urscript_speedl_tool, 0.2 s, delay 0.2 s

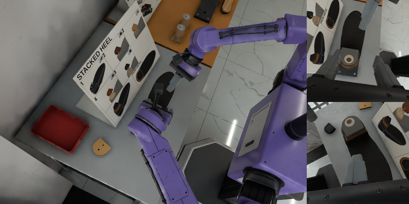R 160 746 418, -37 83 -41, -75 0 67, 0. L 108 709 316, 27 77 58, 91 -1 -41, 70. Base. Camera 940, 11 90 43, 99 -13 0

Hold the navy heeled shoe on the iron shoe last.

speedl(in_tool([0.000, -0.004, 0.002, -0.01, 0.02, -0.01]), a=5) # right
rq_move(255) # right
speedl(in_tool([0.000, 0.000, 0.000, 0.00, 0.00, 0.00]), a=5) # left
rq_move(65) # left
set_base([0.018, 0.000, 0.01])
